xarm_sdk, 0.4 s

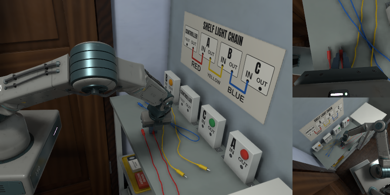R 546 187 16, -7 40 -91, 98 18 0, 10. Base. Camera 474 -627 637, 4 87 -49, 100 -5 1
arm.set_servo_cartesian([545.7, 187.3, 15.6, -179.9, -23.8, 100.2])
arm.set_gripper_position(80)
base.move(0.0, 0.0, 0.0)

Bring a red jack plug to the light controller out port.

arm.set_servo_cartesian([546.5, 188.2, 27.5, -179.8, -23.8, 95.9])
arm.set_gripper_position(0)
base.move(-0.2, 0.0, 0.0)
